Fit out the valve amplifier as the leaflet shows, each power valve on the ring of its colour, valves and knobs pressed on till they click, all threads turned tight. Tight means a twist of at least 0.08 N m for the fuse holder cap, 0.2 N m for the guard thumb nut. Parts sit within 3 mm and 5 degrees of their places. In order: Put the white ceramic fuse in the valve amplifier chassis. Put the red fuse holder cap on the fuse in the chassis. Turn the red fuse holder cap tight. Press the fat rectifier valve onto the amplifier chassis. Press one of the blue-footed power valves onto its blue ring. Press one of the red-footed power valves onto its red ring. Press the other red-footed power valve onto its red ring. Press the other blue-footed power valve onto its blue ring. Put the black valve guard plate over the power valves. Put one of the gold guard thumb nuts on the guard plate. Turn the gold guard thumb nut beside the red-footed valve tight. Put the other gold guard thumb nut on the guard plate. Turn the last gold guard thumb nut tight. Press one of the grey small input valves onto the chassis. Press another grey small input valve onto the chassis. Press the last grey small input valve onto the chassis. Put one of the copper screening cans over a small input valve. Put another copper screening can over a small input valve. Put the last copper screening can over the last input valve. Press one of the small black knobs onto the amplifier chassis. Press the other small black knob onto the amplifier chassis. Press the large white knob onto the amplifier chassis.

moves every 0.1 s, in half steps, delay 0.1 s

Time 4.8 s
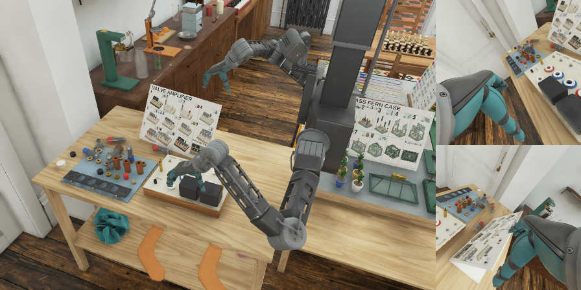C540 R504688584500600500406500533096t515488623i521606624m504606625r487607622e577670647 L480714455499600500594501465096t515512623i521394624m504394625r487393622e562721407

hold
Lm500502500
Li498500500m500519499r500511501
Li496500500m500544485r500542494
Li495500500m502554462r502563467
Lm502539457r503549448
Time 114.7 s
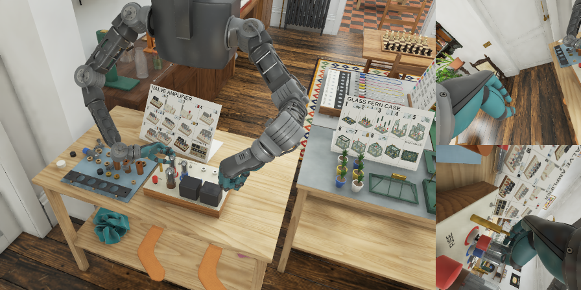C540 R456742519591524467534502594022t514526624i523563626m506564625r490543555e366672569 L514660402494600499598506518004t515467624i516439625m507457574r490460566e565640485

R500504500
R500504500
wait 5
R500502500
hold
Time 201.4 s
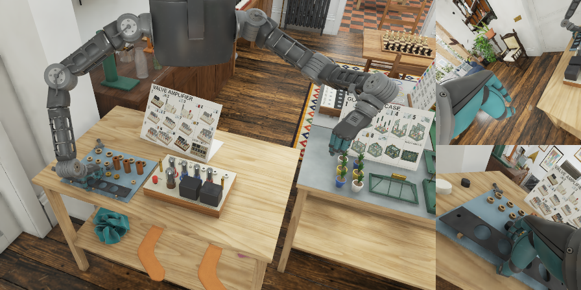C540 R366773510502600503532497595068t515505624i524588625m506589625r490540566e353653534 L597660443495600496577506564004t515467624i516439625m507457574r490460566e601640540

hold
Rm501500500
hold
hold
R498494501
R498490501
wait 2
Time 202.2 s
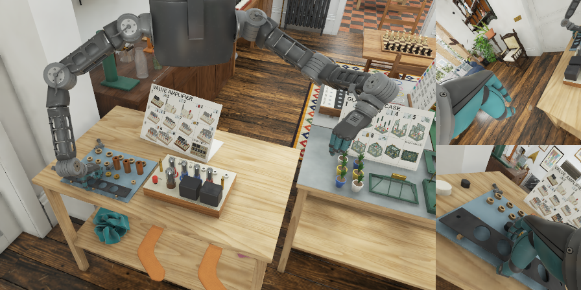C540 R366772510502600502532497595068t515505624i524588625m507589625r490540566e353652534 L597660443495600496577506564004t515467624i516439625m507457574r490460566e601640540

Rm499500500
hold
Rt500505500i500495500m500495500
hold
Rt500505500i500495500m500495500
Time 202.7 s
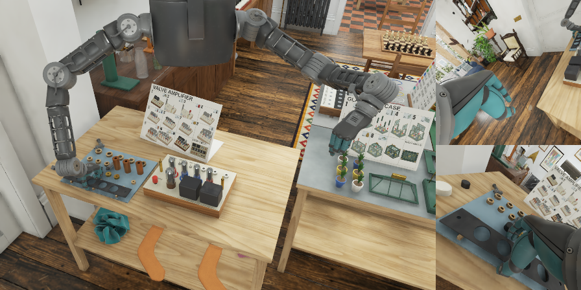C540 R366772510502600502532497595066t515506624i524587625m506587625r490540566e353652534 L597660443495600496577506564004t515467624i516439625m507457574r490460566e601640540

Rt500504500i500495500m500495500
Rt500504500i500495500m500495500
Rt500504500i500495500m500495500
Rt500504500i500495500m500495500
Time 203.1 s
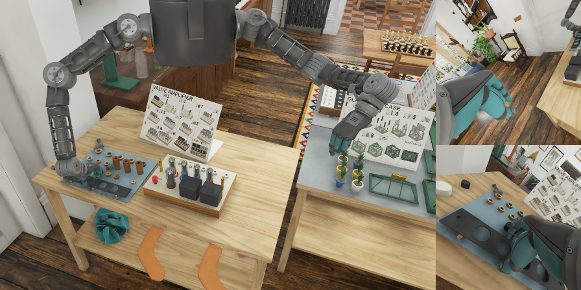C540 R366772510502600502532497595053t515512624i524580625m506580625r490540566e353652534 L597660443495600496577506564004t515467624i516439625m507457574r490460566e601640540

Rt500504500i500498500m500498500
Rt501515498i499495499m500495498r500500498
Rt502525495i499490498m500490497r500500497
Rt502527495i499488498m499489497r500500497
Rt502527495i499485498m499486497r500500497
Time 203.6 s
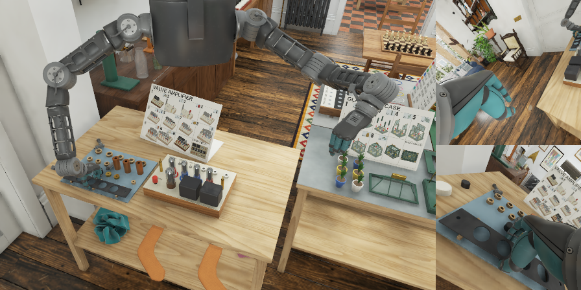C540 R366772510502600502532497595049t515514624i523578625m507578625r490540564e353652534 L597660443495600496577506564004t515467624i516439625m507457574r490460566e601640540

Rr500500497
Rr500500497
Rr500501497
R500498500
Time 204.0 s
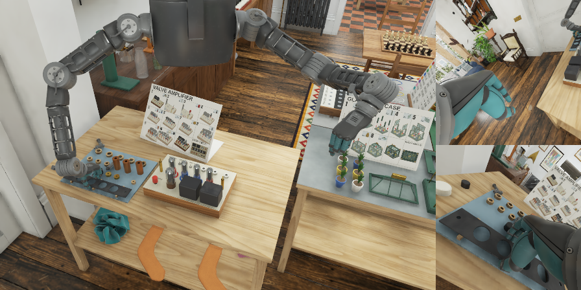C540 R366772510502600502532497595048t515515624i524578625m506578625r490540560e353652534 L597660443495600496577506564004t515467624i516439625m507457574r490460566e601640540

R500492500t502527494i499486498r500501498
R500484500
R499468498r500501498
R499450498
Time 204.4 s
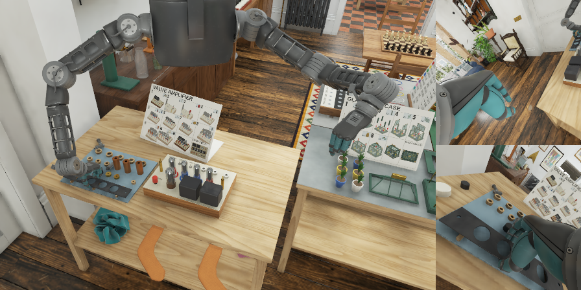C540 R366771511502600502532497595048t515514624i524578625m506578625r490542557e352651535 L597660443495600496577506564004t515467624i516439625m507457574r490460566e601640540

R499432498500502500500
R498418501
R498406501
R500400500
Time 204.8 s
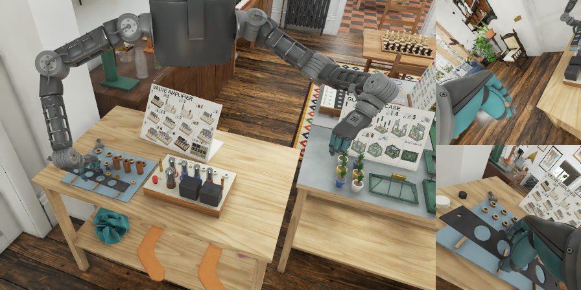C540 R366757510501600502533498594048t515515624i524578625m506578625r490543556e346641538 L597660443495600496577506564004t515467624i516439625m507457574r490460566e601640540

R500398500
R502402499
R509410499
R521420499
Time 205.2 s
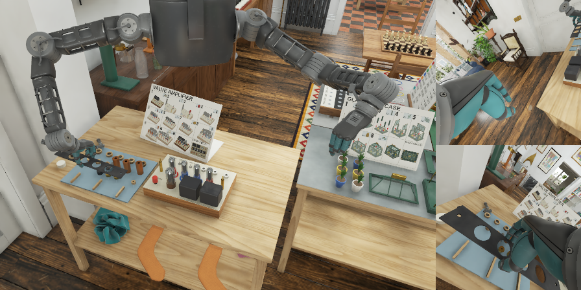C540 R366737510501600502533498594048t515515624i524578625m506578625r490543556e340627544 L597660443495600496577506564004t515467624i516439625m507457574r490460566e601640540

R540440502
R559460502501500497500
R580482502
R593496501
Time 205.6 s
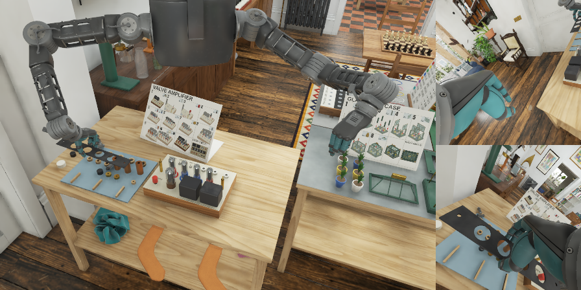C540 R374723511501600502533498594048t515515624i524578625m506578625r490543556e339621547 L597660443495600496577506564004t515467624i516439625m507457574r490460566e601640540

R600504501498500497500
R602504503
R600504501
R602504500501500497500e520542463
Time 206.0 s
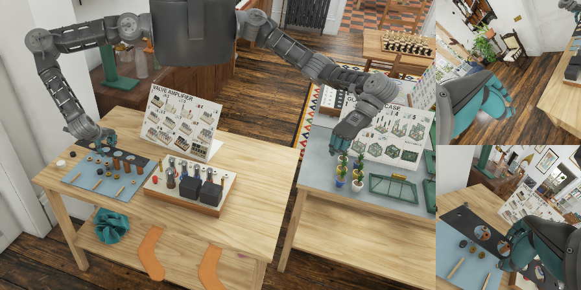C540 R394723511503600501533498594048t515515624i524578625m506578625r490543556e341627543 L597660443495600497577506564004t515467624i516439625m507457574r490460566e601640540

R602502500500500496500t501527494r500501500
R600502501
R602504503501502497500
R602504503
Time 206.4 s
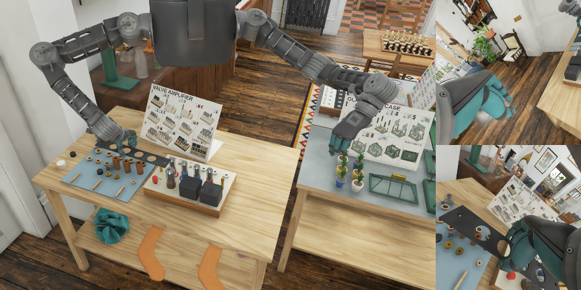C540 R415724511504600501533498595048t515515624i524578625m506578625r490543556e346637534 L597660443495600497577506564004t515467624i516439625m507457574r490460566e601640540

R600502501498500497500
R600502501
R602504503
R602504503501500497500e560546455
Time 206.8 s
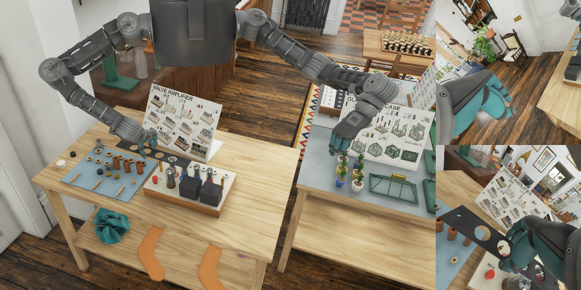C540 R436725512506600500533498594048t515515624i524578625m506578625r490543556e355648526 L597660443495600497577506564004t515467624i516439625m507457574r490460566e601640540

R600504501500500496500e563542458
R599504499e565540461
R594510502
R584516501499502498500
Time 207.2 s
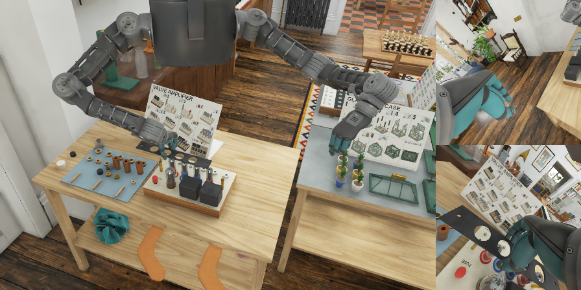C540 R458726512507600501533497594048t515515624i524578625m506578625r490543556e369658517 L597660443495600496577506564004t515467624i516439625m507457574r490460566e601640540

R564524502
R543528502499500498500
R524528502
R510522501
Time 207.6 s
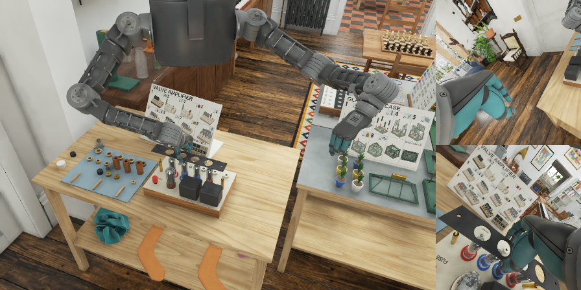C540 R472730513508600500533497594048t514515624i524578625m506578625r490543556e380664513 L597660443495600497577506564004t515467624i516439625m507457574r490460566e601640540

R502512499
hold
hold
R500500500
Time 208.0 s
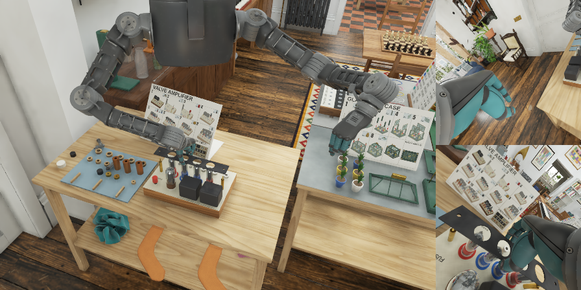C540 R473734513508600500533497594048t515515624i524578625m506578625r490543556e382666513 L597660443495600496577506564004t515467624i516439625m507457574r490460566e601640540

hold
R499504498501500502500
R498508497502500503500
R497518495
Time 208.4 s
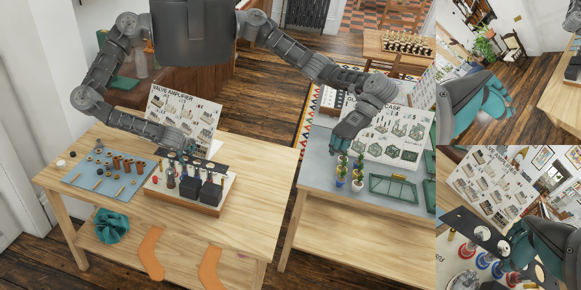C540 R473734512508600500533497594048t515515624i524578625m506578625r490543556e382666513 L597660443495600496577506564004t515467624i516439625m507457574r490460566e601640540

R498526497501500502500
R499530498
R500528500
R500524500
